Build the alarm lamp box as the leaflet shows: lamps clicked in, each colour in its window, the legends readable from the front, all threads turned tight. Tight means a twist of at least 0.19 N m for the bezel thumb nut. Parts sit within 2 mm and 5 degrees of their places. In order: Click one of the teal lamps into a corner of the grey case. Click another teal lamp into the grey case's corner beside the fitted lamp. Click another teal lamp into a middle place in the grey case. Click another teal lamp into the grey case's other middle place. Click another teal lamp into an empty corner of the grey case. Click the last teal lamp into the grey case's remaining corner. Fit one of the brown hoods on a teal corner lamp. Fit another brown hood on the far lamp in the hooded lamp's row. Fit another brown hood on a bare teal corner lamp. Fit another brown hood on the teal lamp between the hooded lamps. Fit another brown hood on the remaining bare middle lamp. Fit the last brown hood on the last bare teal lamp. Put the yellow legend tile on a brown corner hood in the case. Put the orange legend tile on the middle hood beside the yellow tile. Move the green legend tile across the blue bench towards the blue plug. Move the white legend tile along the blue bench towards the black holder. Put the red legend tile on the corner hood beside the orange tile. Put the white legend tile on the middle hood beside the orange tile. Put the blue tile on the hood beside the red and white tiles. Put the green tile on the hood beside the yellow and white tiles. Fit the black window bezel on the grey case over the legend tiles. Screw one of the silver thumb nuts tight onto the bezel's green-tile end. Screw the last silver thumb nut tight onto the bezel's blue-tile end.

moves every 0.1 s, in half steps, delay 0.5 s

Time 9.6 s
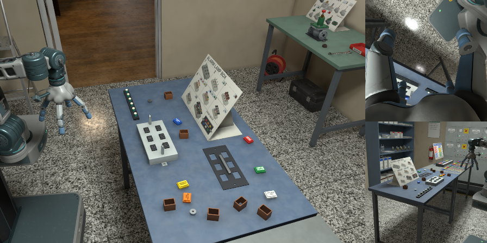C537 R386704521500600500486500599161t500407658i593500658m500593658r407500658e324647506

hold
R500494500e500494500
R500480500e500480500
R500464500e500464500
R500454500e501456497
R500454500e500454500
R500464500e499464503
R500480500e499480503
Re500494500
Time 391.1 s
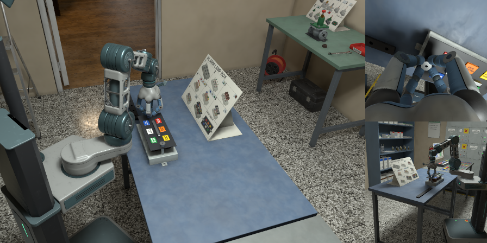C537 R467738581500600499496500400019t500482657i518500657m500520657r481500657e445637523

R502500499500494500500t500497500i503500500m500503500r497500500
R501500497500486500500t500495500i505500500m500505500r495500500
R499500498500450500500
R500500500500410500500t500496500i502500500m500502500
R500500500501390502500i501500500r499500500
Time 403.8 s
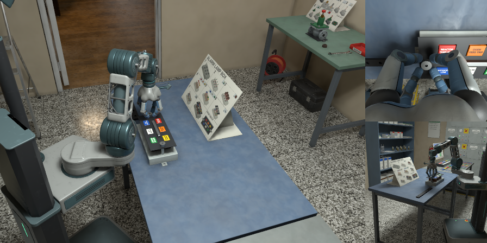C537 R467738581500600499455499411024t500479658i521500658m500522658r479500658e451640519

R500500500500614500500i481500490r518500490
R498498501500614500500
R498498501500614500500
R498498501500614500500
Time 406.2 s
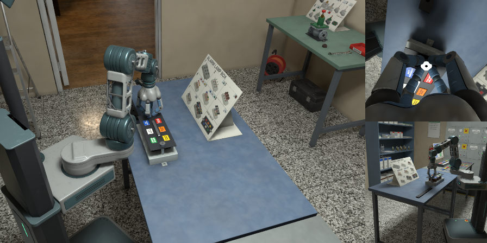C537 R466739581500600500596500473019t500482657i519500657m500520657r481500657e447638522

R500498500499606498500
R500498500500568500500
hold
hold
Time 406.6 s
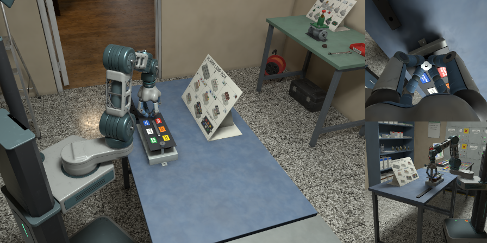C537 R466739581499600499545500411019t500482657i519500657m500520657r481500657e446637522

hold
hold
hold
hold
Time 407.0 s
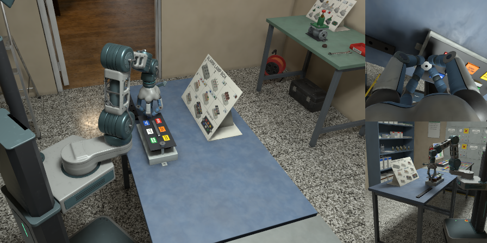C537 R466739581500600500495500400019t500482657i519500657m500520657r481500657e445637523

hold
R500498500500498500500t500505498i491500496m500491496r509500496
R500498500500496500500t500501500i499500500m500501500r499500500
R500498500500494500500t500498500i502500500m500502500r498500500
R500498500500486500500t500496500i504500500m500504500r496500500
R500498500500448500500t500496499i504500499m500503499r496500499
R500500500500410500500
R499500498500392500500t500498500i502500500m500501500r498500500
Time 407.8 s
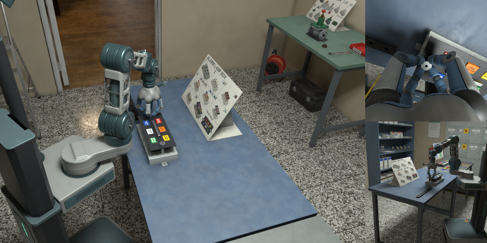C537 R466739581500600499497499400020t500482657i519500657m500520657r481500657e445637523

R500500500501386502500t500498500e514504491
R500500500501386502500t500498501
R501500497500386500500i501500500
R500500500500386500500
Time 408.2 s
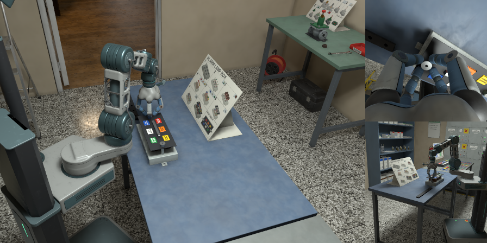C537 R466738581500600499523499403027t500478657i523500657m500524657r477500657e445637523

R500500500500388500500
R500500500501388502500
R500500500501386502500
R500500500500386500500
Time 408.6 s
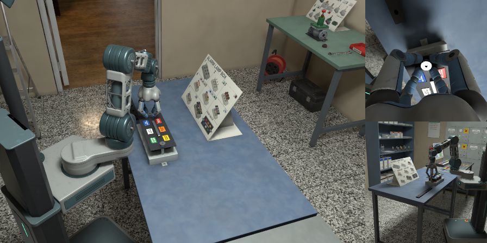C537 R467738581500600500587500451031t500475657i524500657m500525657r475500657e447638521

R500500500500386500500
R500500500500386500500
R500500500500386500500
R500500500500388500500
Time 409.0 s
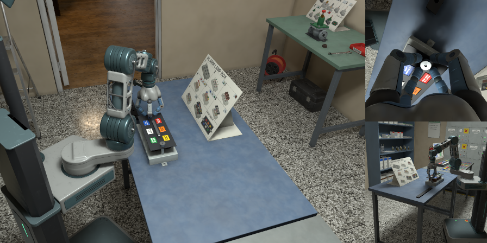C537 R466738581500600500595500531031t500475658i525500657m500525657r475500657e448638521

R500500500500388500500
R500500500500386500500
R500500500500386500500
R500500500500386500500
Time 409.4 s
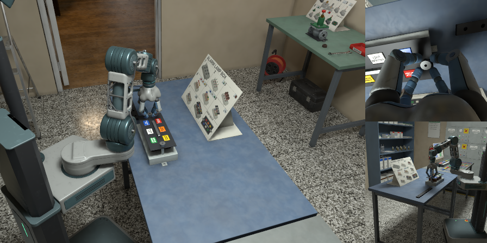C537 R466738581500600500540500591031t500475658i525500657m500525657r475500657e449639520

R500500500500386500500
R500498500500388500500
R500498500500388500500
R500500500500386500500
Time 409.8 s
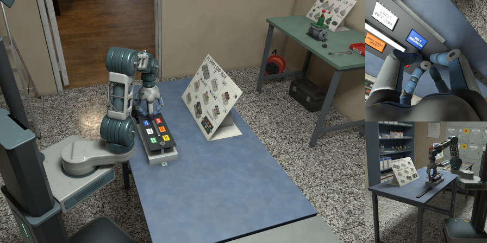C537 R466738581500600500460500592031t500475658i525500657m500525657r475500657e450639520

R500500500500386500500e506508495
R500500500500386500500
R501500497501386502500
R500500500501386502500
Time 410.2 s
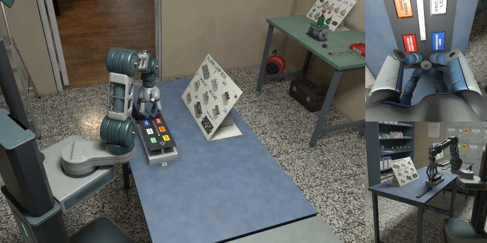C537 R466738581500600500405500533031t500475658i525500657m500525657r475500657e450639520

R500500500500394500500
R500500500502434499500
R500500500502476499500
R500500500500496500500
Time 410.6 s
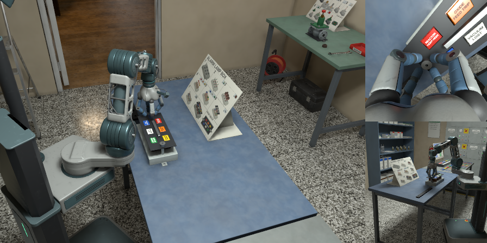C537 R466738581500600499413500451031t500475658i525500657m500525657r475500657e451641519

hold
hold
hold
hold
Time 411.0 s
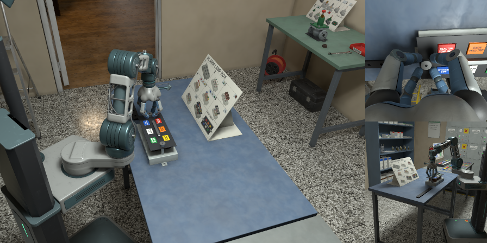C537 R467738581500600500456500410031t500475658i525500657m500525657r475500657e451641519

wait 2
R500500500500502500500t500505500i495500500m500496500r505500500
R500500500500504500500
R500500500500506500500t500506500m500496500
R500500500500516500500t500506500i495500500m500496500r505500500
R500500500500552500500t500503500i499500500m500499500r503500500
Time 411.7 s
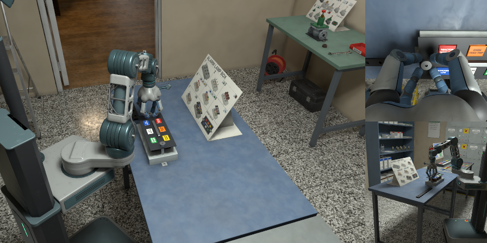C537 R466738581500600500456500410031t500475658i525500657m500525657r475500657e451641519

R500502500500590500500t500504498i493500497m500493497r507500497
R500502500500608500500t500508495i486500493m500486493r513500493
R500500500500612500500t500511493i481500490m500481490r517500490
R500500500500614500500m500482491
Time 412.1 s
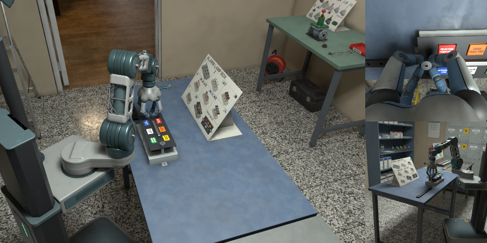C537 R467738581500600500451500413022t500481658i521500658m500521658r479500658e451641519

R500500500500614500500m500483491
R498498501498614501500
R498498501498614501500i483500491
R498500501500614500500e500502500
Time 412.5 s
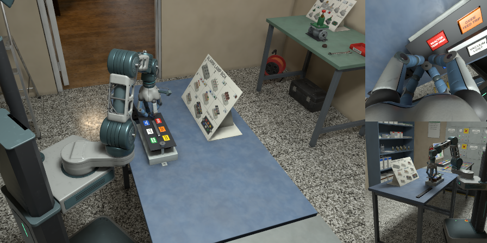C537 R467739581500600500406500467019t500482657i520500657m500520657r482500657e451640519

R498498501499614498500
R498498501500614500500
R499500503500614500500
R499498503500612500500
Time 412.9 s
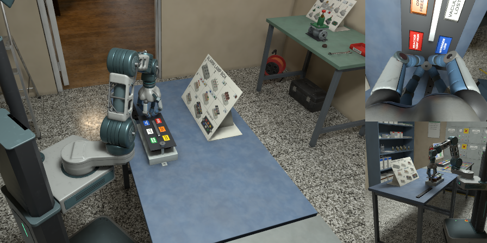C537 R467739581499600499412500548019t500482657i519500657m500520657r482500656e450639520

R499498503500612500500
R499498503500614500500
R499498503500614500500
R499498503500614500500e500500500
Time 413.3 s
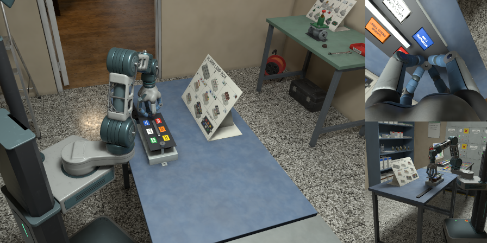C537 R467739581500600500477500597019t500482657i519500657m500519657r482500656e450639520

R501498502499614498500
R501498502500614500500
R502498504500614500500
R501498502502614499500
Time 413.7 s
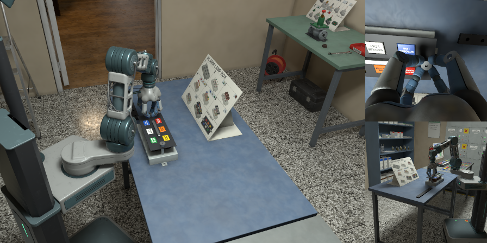C537 R466739581500600499556501583019t500482657i519500657m500519657r481500657e449638521

R501498502501614497500
R501498502500614500500
R501498502500614500500e499500503
R501498502500614500500
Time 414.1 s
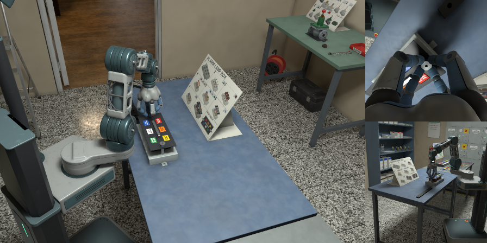C537 R466739581499600499599501514019t500482657i519500657m500519657r481500657e448638521

R501498502500612500500
R501498502500614500500
R500498500499606498500
R500498500499568498500
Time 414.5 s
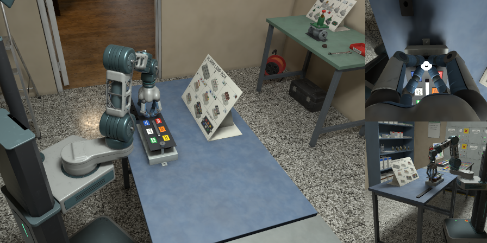C537 R466739581500600499577500436019t500482656i519500657m500520657r481500657e447638522

hold
hold
hold
hold
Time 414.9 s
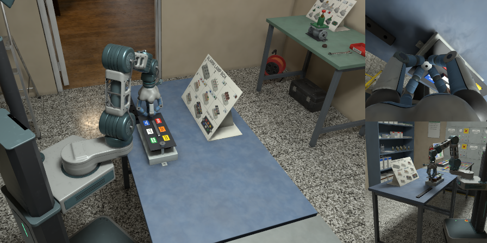C537 R466739581500600500507500400019t500482656i519500657m500520657r481500657e445637523

hold
hold
R502496499
Rt500509496i483500491
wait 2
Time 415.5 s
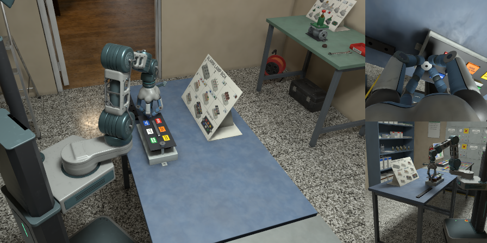C537 R466739581500600499496499400019t500482656i519500657m500520657r481500657e445637523

Rt500505498i491500496m500491496r508500496
R500498500500496500500t500500499i501500500m500501500r501500500
R500498500500494500500t500498500i502500500m500502500r498500500
R500498500500486500500t500496500i504500500m500504500r496500500
R500498500500448500500
R500500500501410502500
R500500500501390502500t500498500
R500500500500386500500i501500500r499500500
R499500498500386500500t500498500i501500500r498500500
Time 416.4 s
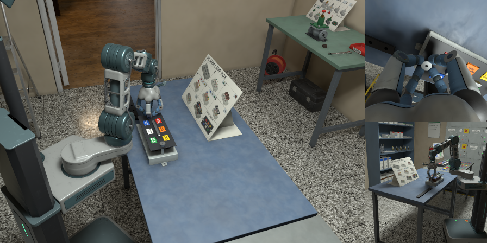C537 R466739581500600499500499400023t500480657i521500657m500522657r479500657e445637523

R499500498500386500500
R500500500501386502500t500499501r499500501
R500500500501388502500e513506494
R500500500500388500500i501500500m500501500
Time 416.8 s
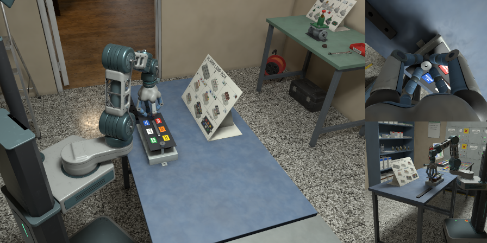C537 R467739581500600500560500420029t500477657i524500657m500524657r477500657e446637522

R502500499500386500500
R500500500500386500500
R498500501500386500500
R500498500500386500500
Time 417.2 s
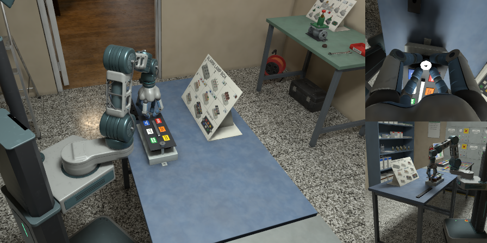C537 R466739581500600500600500491031t500475657i524500657m500524657r475500657e448638521

R500500500500386500500
R500500500500388500500
R500500500500388500500
R500500500500386500500
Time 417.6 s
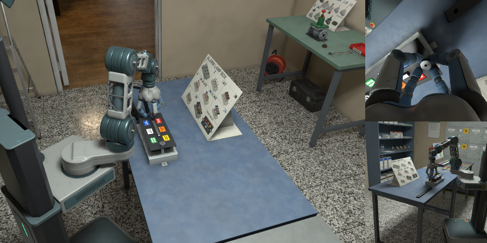C537 R466739581500600500574500567031t500475658i525500657m500525657r475500658e449639520

R500500500500386500500
R500500500500386500500
R500500500500386500500
R500500500500386500500
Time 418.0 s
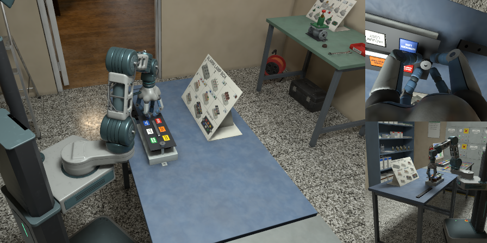C537 R466739581500600500501500600031t500475658i525500657m500525657r475500658e449639520

R500500500500388500500
R500500500500388500500
R500500500500386500500
R500500500500386500500
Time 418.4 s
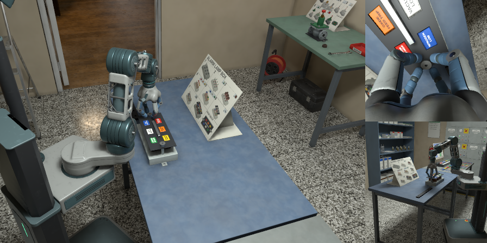C537 R466739581500600500426500568031t500475658i525500657m500525657r475500658e450639520

R500498500500386500500
R500498500500388500500
R500500500500394500500
R500500500500432500500
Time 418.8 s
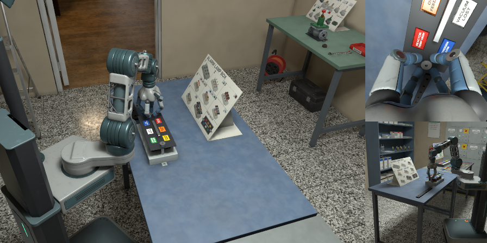C537 R467739581500600500400500491031t500475658i525500657m500525657r475500658e450640520

hold
hold
hold
R500500500500500500500
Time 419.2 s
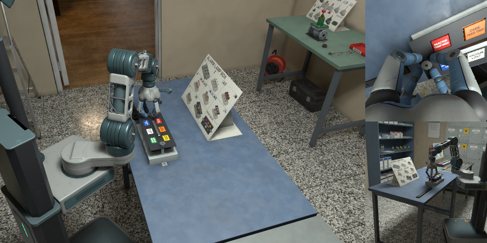C537 R467739581500600499439499421031t500475658i525500657m500525657r475500658e450640519

Rt500506500i495500501m500495501r506500500
R500500500500502500500i491500501m500491501
R500500500500504500500t500506499i495500500m500496500r506500499
R500500500500506500500t500505500i494500500r505500500
R500500500500514500500t500508496i488500493m500488493r512500494e504506494
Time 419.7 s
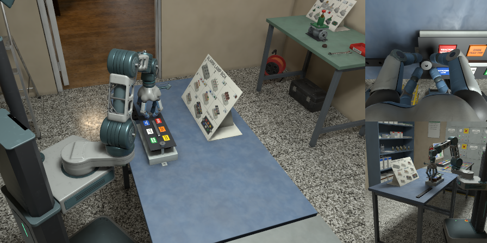C537 R467738581500600499456499410031t500475658i525500657m500525657r475500658e450640519

R500500500500548500500t500514492i477500487m500476487r523500487
R499500498500586500500t500519488i470500480m500469481r530500481
R500500500500604500500
R500498500500606500500i471500481r529500481
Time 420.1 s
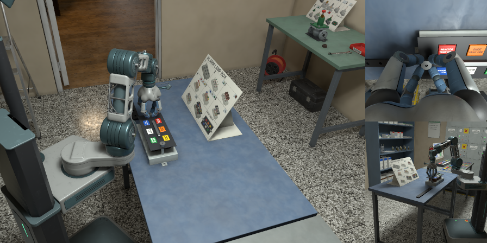C537 R467738581500600499454499411022t500481658i521500658m500522658r480500658e450640519

R498498501502606499500
R498498501500608500500
R498498501500608500500
R498498501500606500500
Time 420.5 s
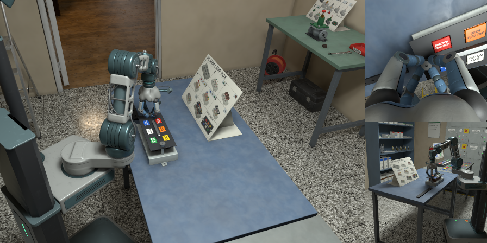C537 R467739581500600499416499446018t500483656i519500657m500519657r482500657e451641519

R498498501499606498500
R499498503500606500500
R499498503500606500500
R499498503500606500500
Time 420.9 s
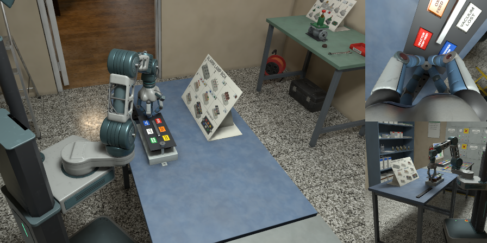C537 R467739581500600500402500522018t500483656i519500657m500519657r482500657e451640519

R499498503500608500500
R499498503500608500500
R499498503500606500500e503502501
R499498503500606500500
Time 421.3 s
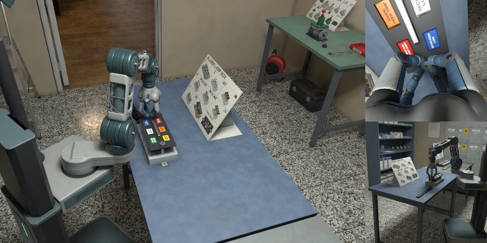C537 R467739581500600500445500584018t500483656i519500657m500519657r482500657e450639520

R501498502500606500500
R502498504500608500500
R502498504500608500500
R501498502500608500500
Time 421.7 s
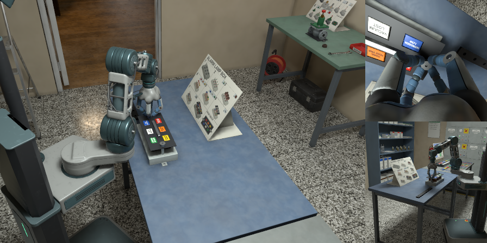C537 R466739581500600500520500598018t500482656i518500657m500519657r482500657e450639520

R501498502500608500500
R501498502500608500500i471501481r530501480
R501498502500608500500
R501498502499608498500
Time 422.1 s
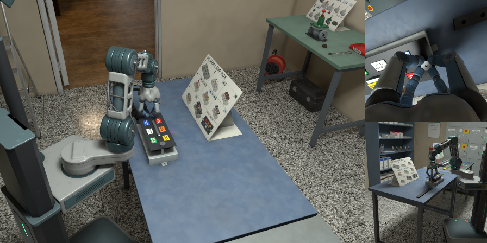C537 R466739581500600499583500555018t500482656i518500657m500519657r482500657e449638521

R501498502499610498500
R502498499500612500500e499500498
R502498499500610500500t500517491i472501482m500469481r532501479
R502500499500602500500i472501482m500470482r532501479
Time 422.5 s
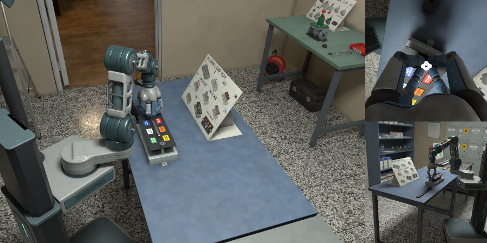C537 R466739581499600500598501482018t500482656i518500657m500519657r481500657e448638521

R498500496500566500500t500516491i474501483r532501479
Ri473501483m500469481r532501479
R501500497500506500500i473502483r532502479
Ri472502482r532502479
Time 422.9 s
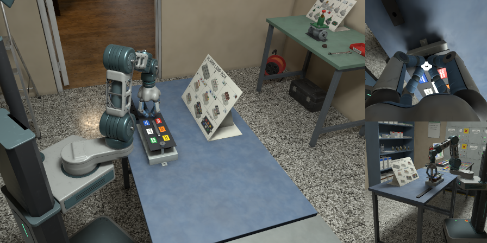C537 R467739582500600500557500418018t500484656i517500656m500521657r480500658e447638522

Ri472502482r532502479
R501500497500514500500i472502482r532502479
R499500498500532500500i473502483r532502479
R499500498500536500500i473502483r532502479
